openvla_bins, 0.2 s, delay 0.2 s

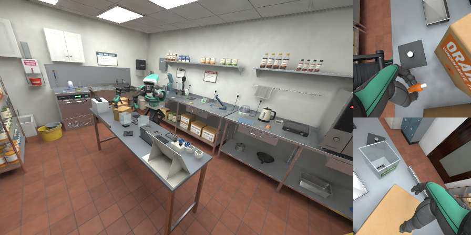R -781 -166 1757, 3 76 65, -36 61 -70, 90, tips 15 -6 125, 24 100 125, 6 99 125, -10 40 66, -21 39 60. L -697 -115 2046, -66 66 37, -72 -70 -4, 16, tips 14 -30 124, 24 -60 125, 6 -63 125, -10 -43 56, -22 -42 51. Base. Camera 1679, 9 -92 -38

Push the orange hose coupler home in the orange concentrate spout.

124 137 127 128 130 129 238 128 128 128 128 128 128 128 128 128 128 128 128 128 128 128 123 137 118 132 126 124 3 128 128 128 128 128 128 128 128 128 128 128 128 128 128 128 128 128 128
